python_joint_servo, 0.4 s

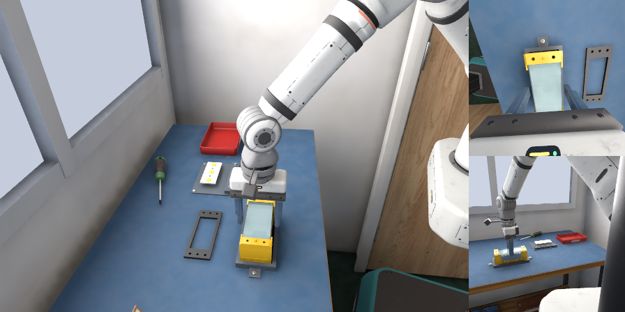R joints -38 42 95 0 43 -69, 514 349 863, 0 -1 -100, 96 29 -1, 70. Torso joints 493. Camera 318 852 1371, 38 -76 -54, -90 -43 -3
arm.servo_j([-0.656, 0.737, 1.665, -0.003, 0.747, -1.202])
arm.gripper.move(0.070)
torso.move(0.493)

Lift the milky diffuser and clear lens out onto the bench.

arm.servo_j([-0.656, 0.739, 1.665, -0.003, 0.744, -1.202])
arm.gripper.move(0.053)
